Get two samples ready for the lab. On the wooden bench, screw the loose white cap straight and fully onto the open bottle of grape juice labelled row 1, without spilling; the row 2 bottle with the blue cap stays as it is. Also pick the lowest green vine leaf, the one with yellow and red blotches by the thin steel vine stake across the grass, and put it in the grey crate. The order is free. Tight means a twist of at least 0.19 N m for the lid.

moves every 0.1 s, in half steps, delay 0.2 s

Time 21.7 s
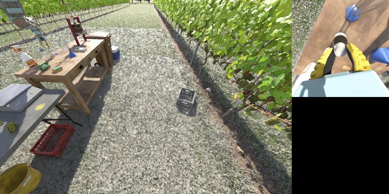C545 R140633633500600501563500577032e173556587

R508522493500526500500
R508522493500532500500
R509524491498544499500
R509524491498560499500
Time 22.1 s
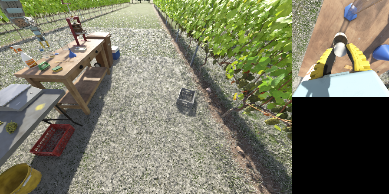C545 R140633633499600501571500570032e174556587

R509524491499570497500
R509524491499568497500
R509522491498558499490
R509522491498552499490
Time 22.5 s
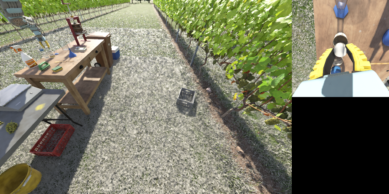C545 R140633633499600501594500535033e171552586

R509522491496550498490
R511522492496550498490
R509522491498550499500
R509522491498552499500
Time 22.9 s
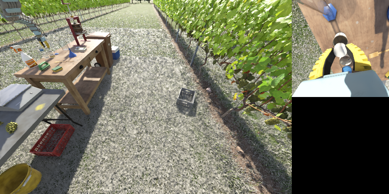C545 R140634633499600501600501494034e166544588

R509524491498552499500
R510524494498550499500
R510524494498550499500
R510524494498552499500
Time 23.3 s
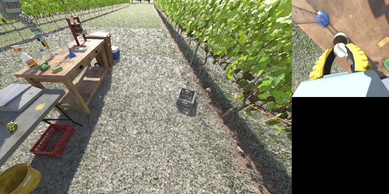C545 R140634633500600501591501458034e165541588

R510524494498552499500
R510522494498552499500
R511524492498552499500
R509524491498536499500
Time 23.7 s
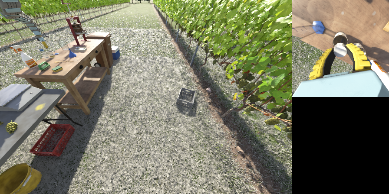C545 R140634633500600500569501428034e165541589

R509524491498516499500
hold
hold
R504512496
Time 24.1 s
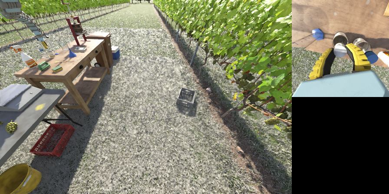C545 R140634633500600500549500413034e165541589

R501504498499502497521
R500502500
R500502500500502500500
hold
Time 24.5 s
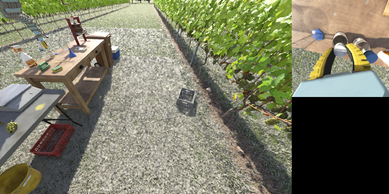C545 R140633633501600500549499413040e165541589

R500500500500496500500
R499500502500478500500
R500500500500458500500
R501500498500440500500
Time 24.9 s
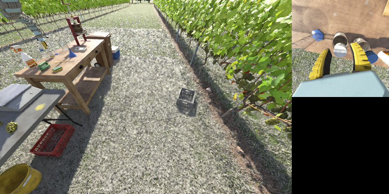C545 R140634633501600500549500413057e166542590

R501500498500424500500e500502496
R501500498500418500500
R500500500500418500500
R500498500500416500500e516534490
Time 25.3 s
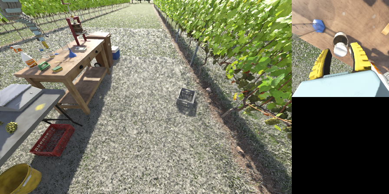C545 R140633633500600500577500436057e166542589

R501494503500418500504
R500490500502420501500e505504491
R499484502504424502506e501488485
R494470499507434504500e510500476
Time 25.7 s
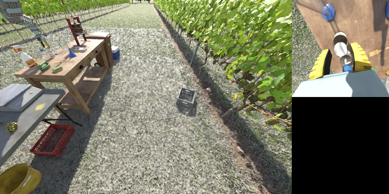C545 R140632633501600500600499503060e169549587

R504462502510442503500e519502471
R498468499508462502500e509494478
R499486502504484502500
hold
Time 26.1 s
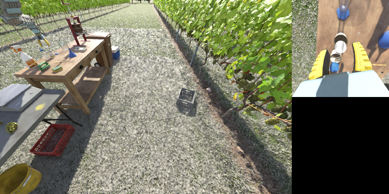C545 R140626633497600505585500553067e171547582

hold
R497498496505488498500
R496496491511472496504
R493496487514462494500e519528471
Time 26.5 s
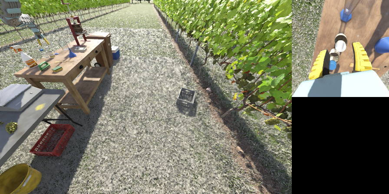C545 R140625633496600506581500559067e171547581

R491494487517456493507e526530471
R490492479517456497500e539530475
R494494477516462499500e547528481
R488490474515464501500
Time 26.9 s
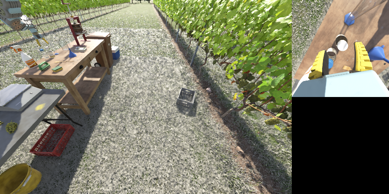C545 R138623631497599516562490578075e176553576

R492488471513470505506
R499482470513480509500
R501476467512488513500
R502474465510490516500
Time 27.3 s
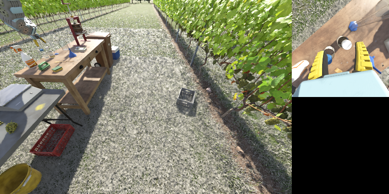C545 R136620625490596526539480590081e188559573

R507476468509492518504
R527474478507506521500
R545474491503522524500
R555474498502530528503
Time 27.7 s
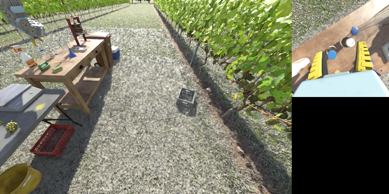C545 R137615618480592533533475591085e204559575

R570482504499538529500
R589492507495544529500
R592502508491544527500e593536484
R588512508489542521503e573558474
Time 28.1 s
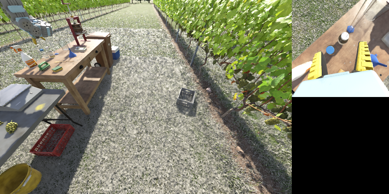C545 R149610615469585542556481581089e225559575

R570510508491536518500e550556472
R551504510495526513500e537536476
R529502508496516507500
hold
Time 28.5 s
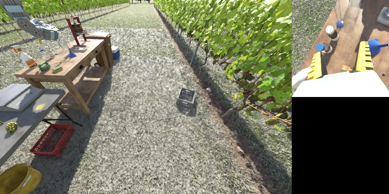C545 R166611616469583546578494563092e241568570

hold
hold
hold
B499500503
B497500508
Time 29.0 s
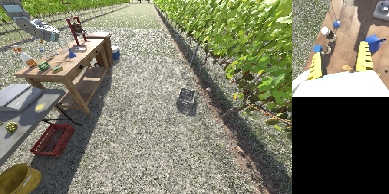C545 R171612617469583547583500555092e244570569

B495500513
B493500519
B491500525
B489500531
